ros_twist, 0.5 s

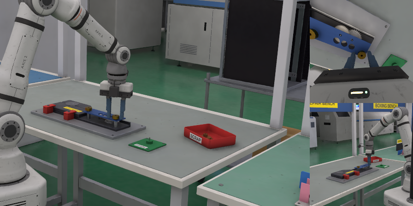R 504 63 67, -1 0 -100, 70 -71 -1, 37. Camera -448 -1467 592, 57 78 -25, 81 -58 5

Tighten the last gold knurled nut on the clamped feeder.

twist: {linear: {x: -0.005, y: -0.001, z: 0.056}, angular: {x: 0.00, y: 0.00, z: 0.00}}
gripper: {position: 0.037}
